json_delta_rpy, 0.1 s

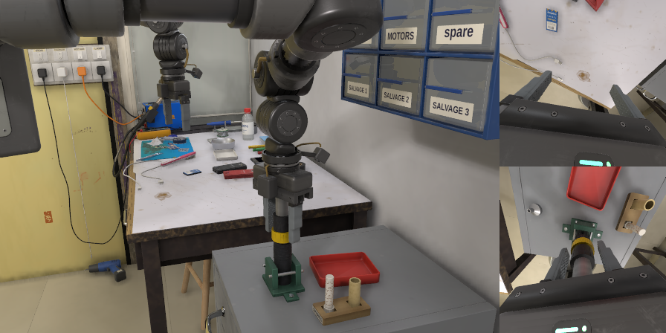R 507 -184 117, 0 0 -100, 9 -100 0, 54. L 541 344 238, 0 0 -100, 0 -100 0, 110. Base. Camera 72 -749 460, 52 80 -29, 83 -55 -3

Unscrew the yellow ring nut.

{"right": {"grip": 0.12}}
